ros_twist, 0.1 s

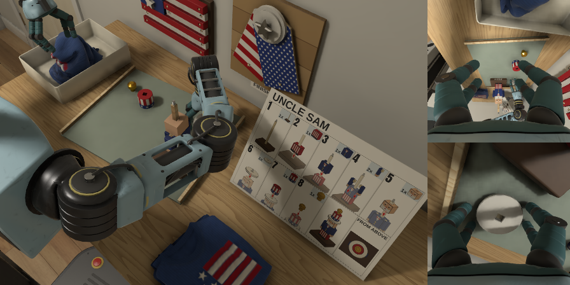R 571 -130 29, 0 0 -100, -51 86 0, 87, tips 19 -52 131, 19 52 131, -19 52 131, -19 -51 131. L 460 301 238, -3 -37 -93, 100 -7 0, 62, tips 19 39 131, 19 -39 131, -19 -39 131, -19 39 131. Base. Camera -70 -560 935, 51 32 -80, 53 -85 -1

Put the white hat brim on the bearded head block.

right_twist: {linear: {x: 0.000, y: 0.000, z: 0.000}, angular: {x: 0.00, y: 0.00, z: 0.00}}
right_gripper: {position: 0.088}
right_thumb: {thumb_x: 0.000, thumb_y: 0.000, thumb_z: 0.000}
right_index: {index_x: 0.000, index_y: 0.000, index_z: 0.000}
right_middle: {middle_x: 0.000, middle_y: 0.000, middle_z: 0.000}
right_ring: {ring_x: 0.000, ring_y: 0.000, ring_z: 0.000}
left_twist: {linear: {x: 0.000, y: 0.000, z: 0.000}, angular: {x: 0.00, y: 0.00, z: 0.00}}
left_gripper: {position: 0.062}
left_thumb: {thumb_x: 0.000, thumb_y: 0.000, thumb_z: 0.000}
left_index: {index_x: 0.000, index_y: 0.000, index_z: 0.000}
left_middle: {middle_x: 0.000, middle_y: 0.000, middle_z: 0.000}
left_ring: {ring_x: 0.000, ring_y: 0.000, ring_z: 0.000}
cmd_vel: {linear: {x: 0.000, y: 0.000}, angular: {z: 0.00}}
